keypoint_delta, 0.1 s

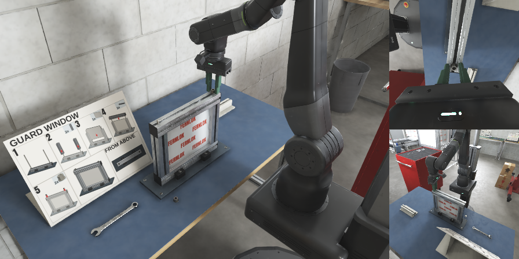R 70 561 988, 0 100 0, -85 0 52, 22. Base. Camera 1608, 0 60 80, 100 -1 0

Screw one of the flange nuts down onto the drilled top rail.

R500499500505501519493501480 B500500500
